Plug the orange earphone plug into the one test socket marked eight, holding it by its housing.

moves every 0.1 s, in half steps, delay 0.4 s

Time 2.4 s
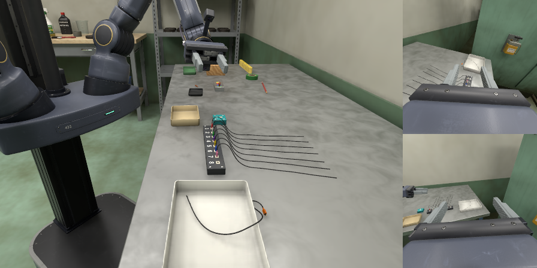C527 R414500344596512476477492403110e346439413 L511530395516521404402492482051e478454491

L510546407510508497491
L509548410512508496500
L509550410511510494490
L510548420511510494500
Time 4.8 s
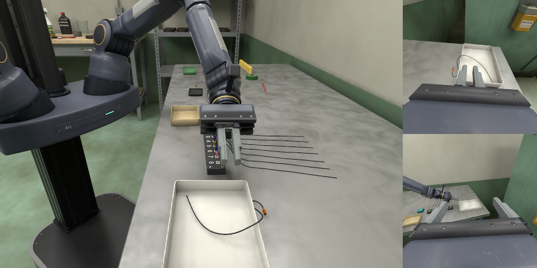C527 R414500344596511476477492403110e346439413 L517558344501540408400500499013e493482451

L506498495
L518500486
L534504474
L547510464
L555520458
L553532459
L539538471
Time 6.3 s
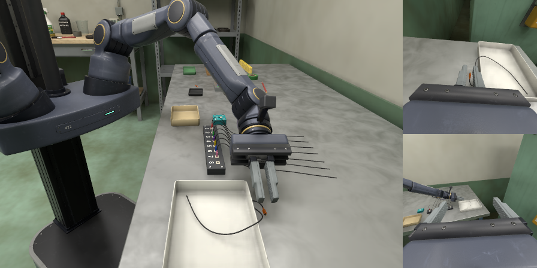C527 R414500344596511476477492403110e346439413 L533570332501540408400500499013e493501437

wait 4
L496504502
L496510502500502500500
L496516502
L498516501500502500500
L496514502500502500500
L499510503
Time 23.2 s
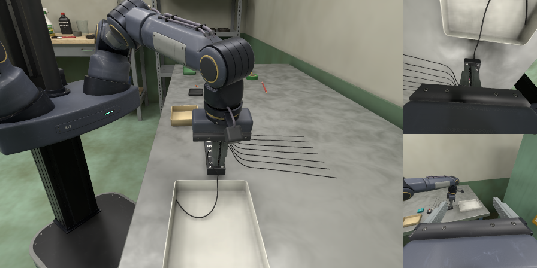C527 R414500343596511476477492403110e346439413 L513572365499597523400500496003e463503410

hold
L499496503
L499490503
L499480498497500499500
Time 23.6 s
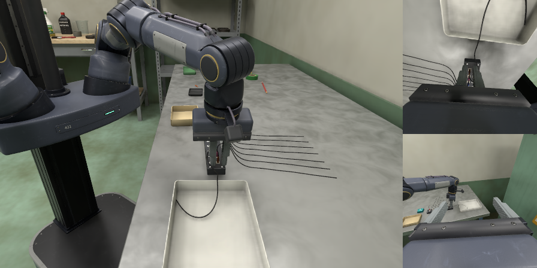C527 R414500343596511476477492403110e346439413 L513572365499597523400500496013e463503410

L499468494493500499500
L500454491491500500531
L500442487490500498500
L501436484488500499500
L500440482488500499500
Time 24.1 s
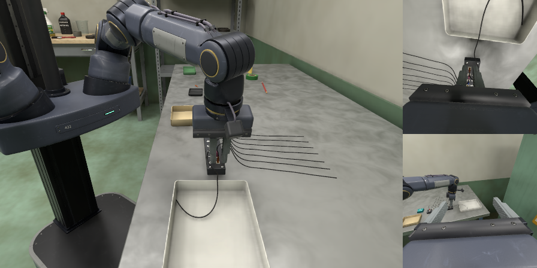C527 R414500343596511476477492403110e346439413 L513568364499598521400500496013e462500410

L500452487491500500500
L500468491494500501500
L500478496496500500500
L500490500
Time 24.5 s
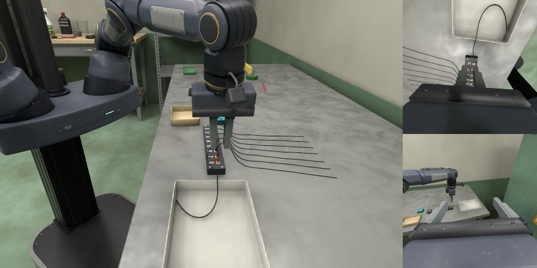C527 R414500343596511476477492403110e346439413 L513556360500599513400500496030e463494412

hold
hold
hold
hold
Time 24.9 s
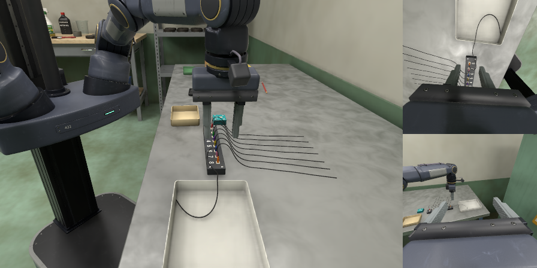C527 R414500343596511476477492403110e346439413 L513551358500599510400500496044e464493413

hold
hold
L499500503
hold
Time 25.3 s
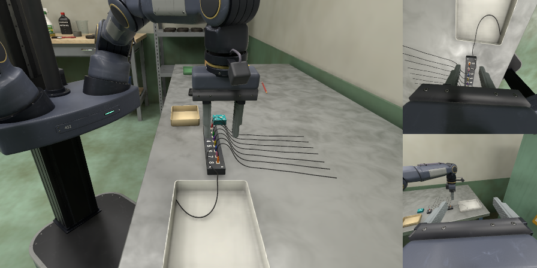C527 R414500343596511476477492403110e346439413 L513551358500599510400500496044e464494413

hold
hold
hold
hold
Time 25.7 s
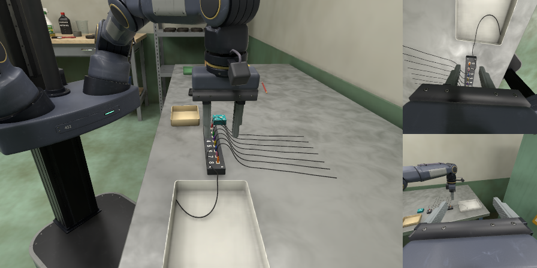C527 R414500343596511476477492403110e346439413 L513552358500599510400500496044e464494413

hold
hold
hold
hold
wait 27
done
